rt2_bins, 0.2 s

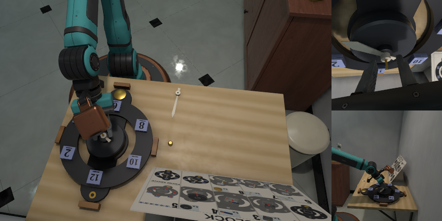R -109 -460 74, -11 -57 -82, 98 -18 0, 36. Base. Camera -25 -801 741, 16 44 -88, 92 -40 -3

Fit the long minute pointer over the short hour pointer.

0 130 131 143 128 128 128 172 128 128 128
